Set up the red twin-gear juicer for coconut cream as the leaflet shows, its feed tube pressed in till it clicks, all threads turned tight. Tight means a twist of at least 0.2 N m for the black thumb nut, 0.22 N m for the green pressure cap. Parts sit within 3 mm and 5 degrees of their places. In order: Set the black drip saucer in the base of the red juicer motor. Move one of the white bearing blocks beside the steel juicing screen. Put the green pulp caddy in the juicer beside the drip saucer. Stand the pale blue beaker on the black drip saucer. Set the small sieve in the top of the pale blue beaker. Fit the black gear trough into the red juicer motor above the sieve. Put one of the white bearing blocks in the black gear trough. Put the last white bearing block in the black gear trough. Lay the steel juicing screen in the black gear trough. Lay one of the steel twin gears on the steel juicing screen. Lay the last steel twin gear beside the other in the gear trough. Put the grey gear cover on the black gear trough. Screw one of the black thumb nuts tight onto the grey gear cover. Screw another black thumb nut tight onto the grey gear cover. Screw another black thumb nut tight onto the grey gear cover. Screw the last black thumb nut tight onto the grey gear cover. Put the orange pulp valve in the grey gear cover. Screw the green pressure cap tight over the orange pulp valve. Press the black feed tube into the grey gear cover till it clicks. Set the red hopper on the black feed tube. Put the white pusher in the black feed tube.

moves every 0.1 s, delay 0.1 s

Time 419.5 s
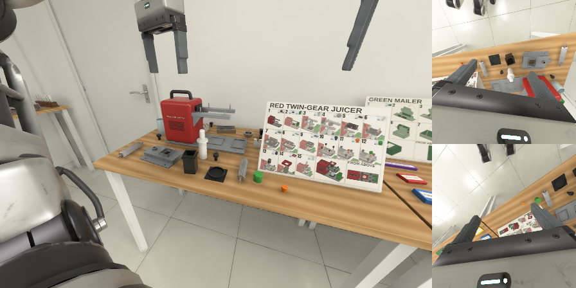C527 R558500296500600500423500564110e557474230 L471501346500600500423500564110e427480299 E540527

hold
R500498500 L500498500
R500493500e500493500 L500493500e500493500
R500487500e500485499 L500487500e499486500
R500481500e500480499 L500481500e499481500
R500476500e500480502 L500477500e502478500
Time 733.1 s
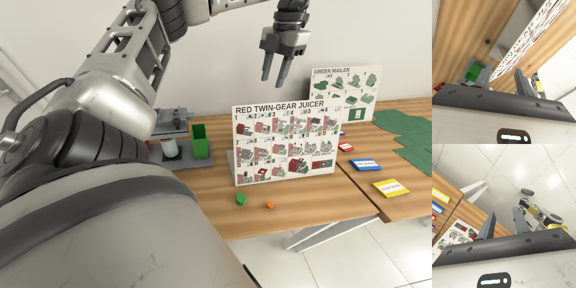C545 R614541227500600500458500409038e604507158 L540546364500600500562500422048e471504343 E550545

L482525524500464500500
L486532518501464500500
L489536514501464500500
L491540511500464500500
L493543510500464500500e496512503
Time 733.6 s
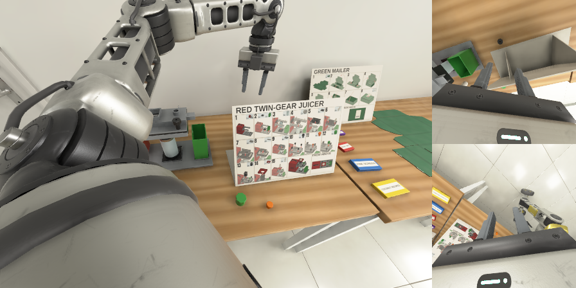C545 R614541227500600500458500409038e604507158 L532562375500600500597500478048e465512345 E550545

L495545508500464500500e497511502
L496546506500464500500
L496548504500464500500
L497550503500464500500
L498553502500464500500
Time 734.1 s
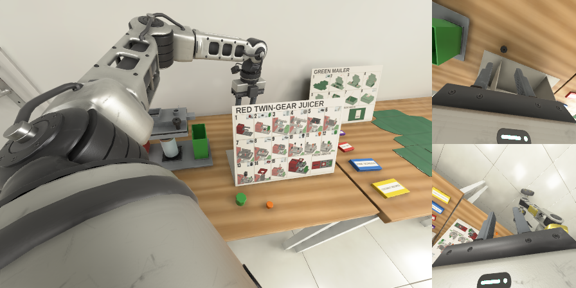C545 R614541227500600500458500409038e604507158 L529590378500600500587500550048e466519346 E550545

L499553501500466500500
L500546500500475500500
L501535500501486500500
L500520500501494500500
hold
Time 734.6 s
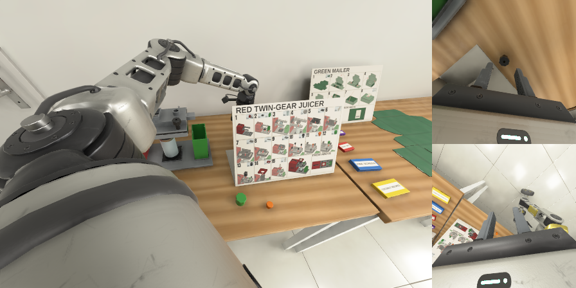C545 R614541227500600500458500409038e604507158 L529611378499600500562500579048e470528347 E550545

L500500500500500499500
hold
hold
L501507500
L501515501500499500500
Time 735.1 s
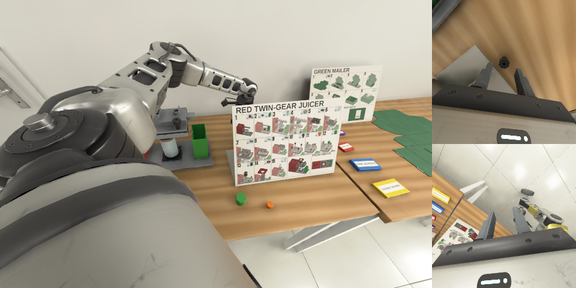C545 R614541227500600500458500409038e604507158 L529612378500600500561500579048e470529347 E550545

L500521500
L500522500
L500516500
L500507500
hold
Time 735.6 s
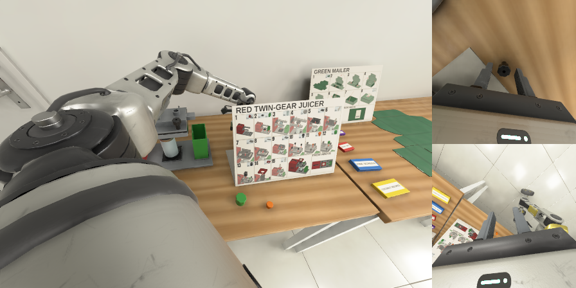C545 R614541227500600500458500409038e604507158 L529621378500600500560500580048e473533347 E550545

L500500500
L500500500500500500460
L500500500500500500460
L500500500500500500461
hold
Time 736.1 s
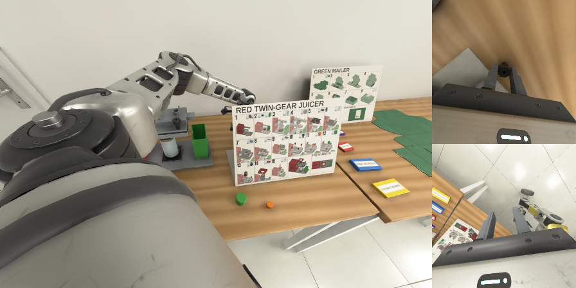C545 R614541227500600500458500409038e604507158 L529621379500600500561500580024e473533347 E550545

hold
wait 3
L500486500e498490501
L500469500
L500452500
L500442499
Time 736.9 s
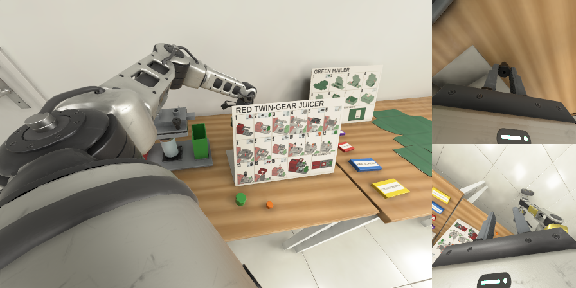C545 R614541227500600500458500409038e604507158 L529606379501600500561499580024e469527347 E550545

L501437499
L500436499499498501500
L500436498499493501500
L501436498500487500500e497474495
L501439498500480500500e499474494
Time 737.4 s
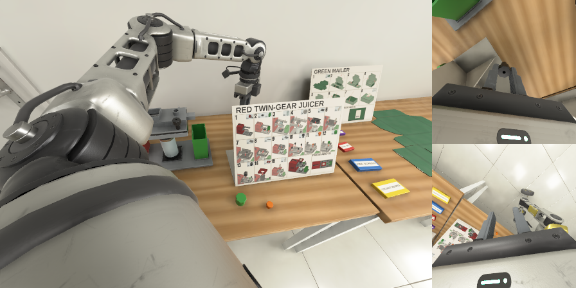C545 R614541227500600500458500409038e604507158 L529571378501600500549499587024e464513345 E550545

L501441498500474500500
L501442499500472500500
L501442499500474500500
L501447498500481500500
L501456498500488500500
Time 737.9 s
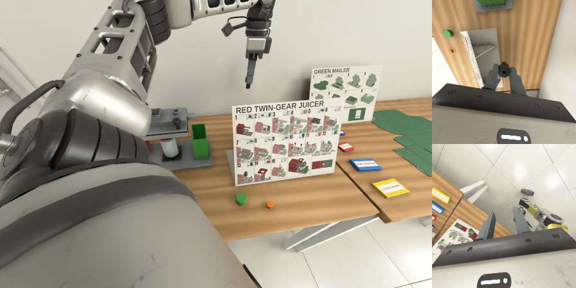C545 R614541227500600500458500409038e604507158 L529544377501600501509499600024e467502342 E550545

L501478499500494500500
L500498499
L500506500500499501500
hold
hold
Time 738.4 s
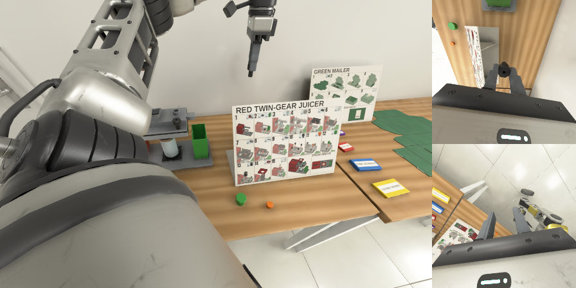C545 R614541227500600500458500409038e604507158 L530539376500600501503499600024e468500341 E550545

hold
B496500496
B485500483
B470501465
R498499496 L499497497 B456502450
L500498497500501499500 B447503440
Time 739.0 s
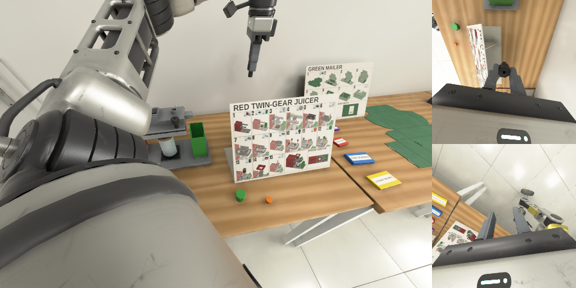C545 R614541227499600500458500409038e600507154 L529539376500600500503500600024e469500339 E550545

B444503435
B446503437
B453503446
L500500501 B465502459
L500501502 B481501476
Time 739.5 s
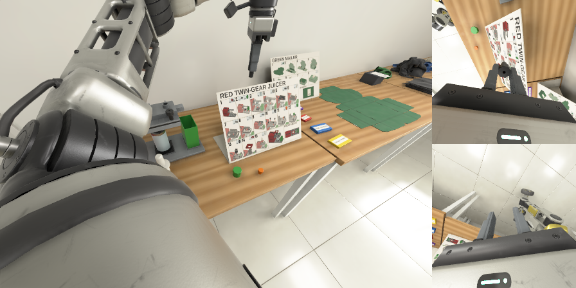C545 R614541226500600501458501409038e602508156 L530539376501600500504500600024e469500341 E550545

R502501503 L500502503 B491500496
L500502503 B486500518
R500500502 B471499537
L495498498500499499500 B457498551
R496498499 L495497498 B450497557
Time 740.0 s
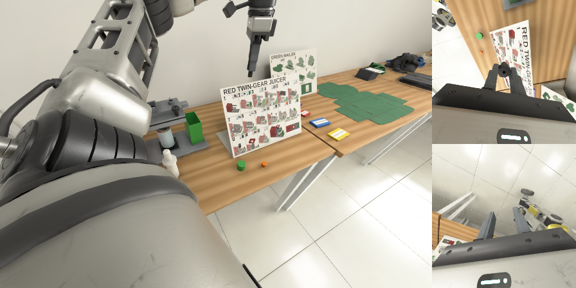C545 R614541227499600500458500409038e603507159 L529539376500600500504500600024e463500338 E550545

B451497555
B460498545
L502501500500500501500 B475499528
R502501500 L503501500 B494500513
L505502501 B513500514
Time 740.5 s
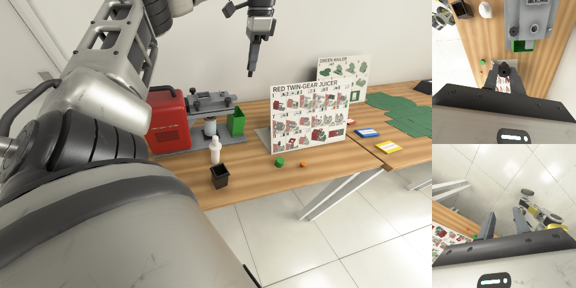C545 R614541227500600500458500409038e605507159 L529539377501600500503500600024e469500342 E550545

L503502502 B529501528
B542502545
B552503558
R501500502 L500501501 B557503564
L500500501 B556503564
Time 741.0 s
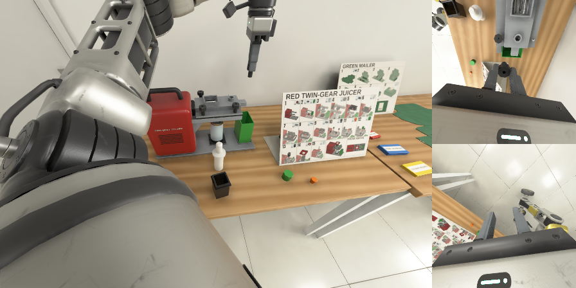C545 R614541227500600501458500409038e608507163 L529539377501600500503500600024e468500343 E550545

B550503557
B541502546
L499499498 B527501531
R499500498 L500499498 B512501515
R498499496 L501498497
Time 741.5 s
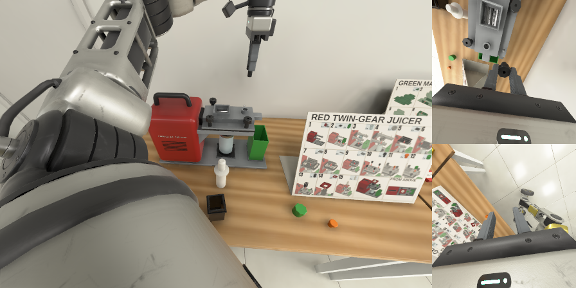C545 R614541227499600500458500409038e604507159 L529539376500600500503500600024e467500341 E550545

L500498498
hold
hold
hold
R500500500
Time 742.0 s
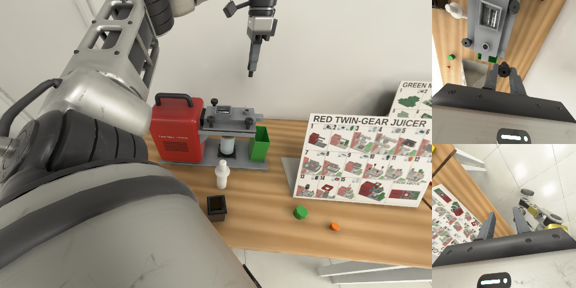C545 R614541227500600500458500409038e604507158 L530539376500600500503500600024e468500341 E550545

hold
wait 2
E499500
E484500
E455500
E422500
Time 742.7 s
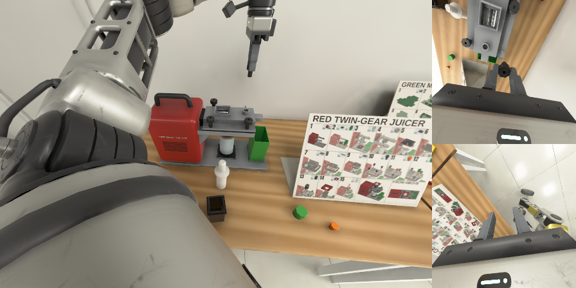C545 R614541234500600500464500407038e608507165 L520539378500600500497500600024e462500339 E546545

E400500
E398500
E417500
E449500
hold
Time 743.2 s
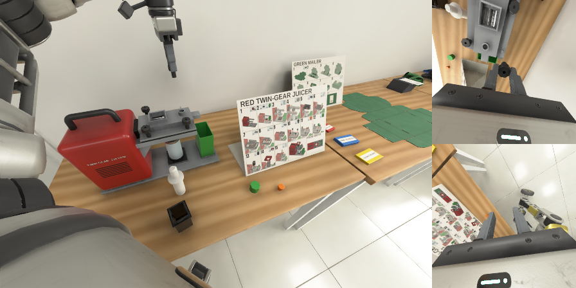C545 R600541284500600500510500400038e625507220 L451539371500600500452500588024e416500309 E520545

hold
hold
hold
hold
hold
L501513499500502500500
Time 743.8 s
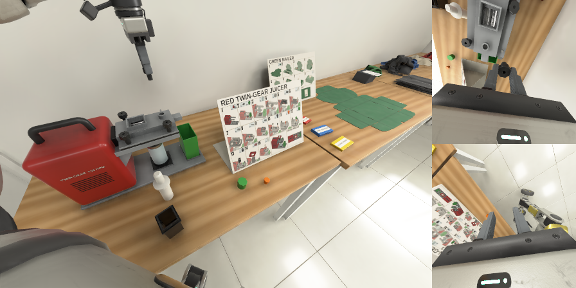C545 R598541287500600500513500401038e625507223 L447539369500600500450500586024e414500307 E518545

L502527498500503500500
L502542497500504500500
L502549497500505500500
L501544497500504500500
L501532498500502500500
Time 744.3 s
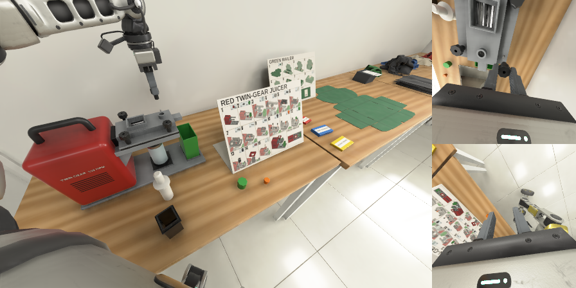C545 R598541287499600500513500401038e625507223 L448561367500600500457500590024e409508307 E518545

L500517499500501500500
L500506500
hold
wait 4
L501501500
L501503500
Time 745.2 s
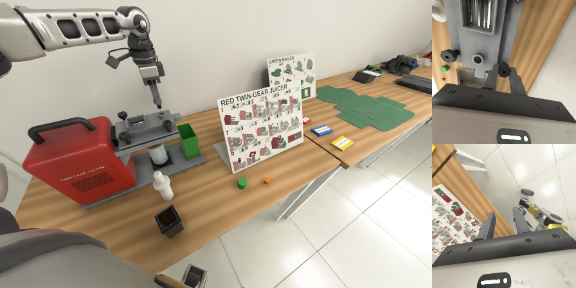C545 R598541287500600500513500401038e625507223 L448564368500600500457500590024e408510307 E518545

L500506500
L500507500
L500508500
L500507500
L500506500
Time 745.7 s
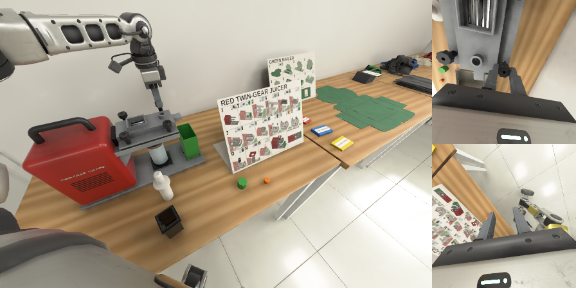C545 R598541287500600500513500401038e625507223 L448568367500600500457500590024e408511307 E518545

L500505500
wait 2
L500500500
hold
L500500500500504500500
L500500500500522500500
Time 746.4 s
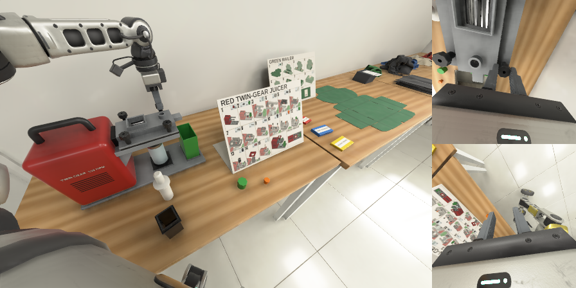C545 R598541287500600500513500401038e626507223 L448569368500600500458500591024e408511307 E518545

L500500500500541500500e500500500
L500500500500551500500
L500500500500553500500
L500500500500553500500
L500500500500552500500
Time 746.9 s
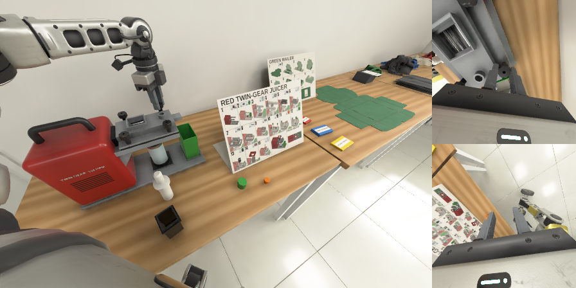C545 R598541287499600500513500401038e625507223 L448569367500600500536500593024e408513308 E518545

L500500500500552500500
L500500500500553500500e500500500
L500500500500553500500
L500500500500553500500
L500500500500553500500
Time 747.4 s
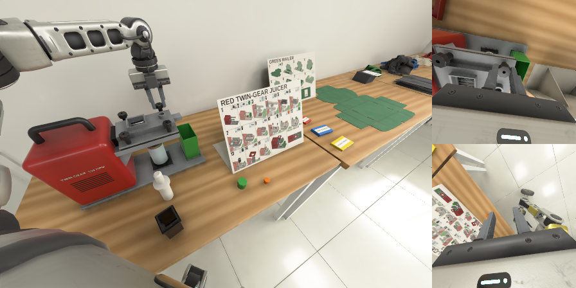C545 R598541287500600500513500401038e625507223 L448569367500600500599500513024e407514308 E518545

L500500500500553500500
L500500500500553500500e500500500
L500500500500553500500
L500500501500553500500
L500500501500553500500
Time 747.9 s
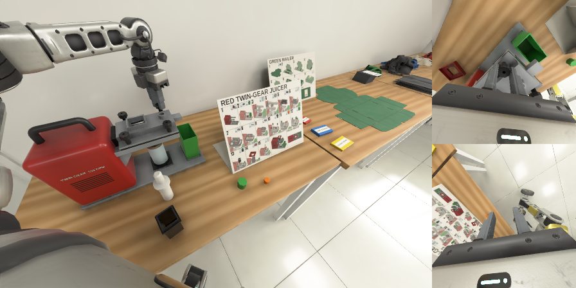C545 R598541287500600500513500401038e626507223 L448569367500600500573500431024e407515308 E518545

L500500501500553500500
L500500501500553500500
L500500501500553500500e500498499
L500500501500553500500
L500500501500553500500
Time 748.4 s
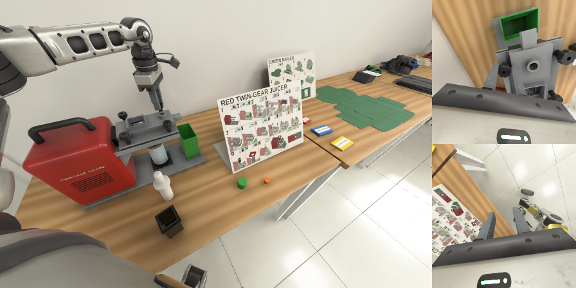C545 R598541287499600500513500401038e625507223 L448569368500600500482500402024e407516308 E518545

L500500501500553500500
L500500501500552500500
L500500501500552500500
L500500500500553500500
L501500500500553500500e501499501
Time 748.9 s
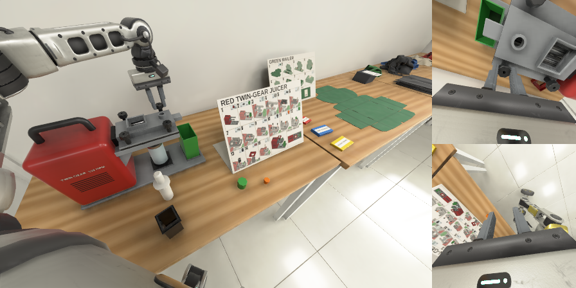C545 R598541287499600500513500401038e625507223 L448569368500600500405500469024e407518308 E518545

L501500500500553500500
L501500500500550500511
L500500500500532500500
hold
hold
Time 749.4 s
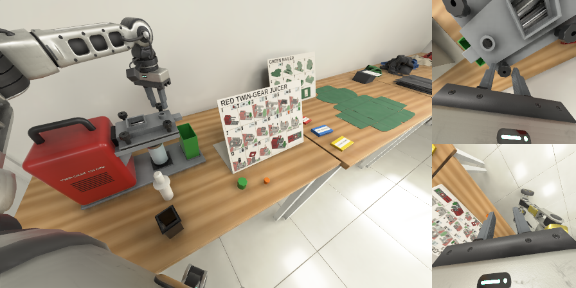C545 R598541287500600500513500401038e625507223 L448569368500600500406500535035e407518308 E518545

L500500500500496500500
L500500500500477500500
L500500500500457500500
L500500500500448500500e501496500
L500500500500446500500
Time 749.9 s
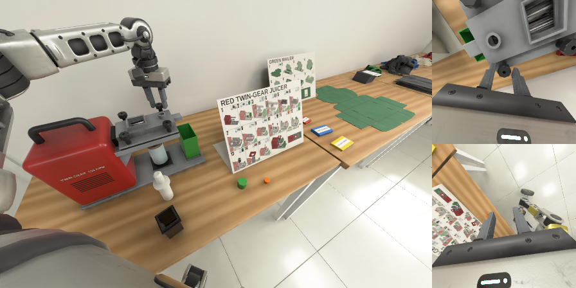C545 R598541287500600500513500401038e625507223 L448569368500600500400500494035e407517308 E518545

L500500500500446500500
L499500500500446500500
L500500500500445500500
L500500500500445500500e500496499
L500500500500446500500
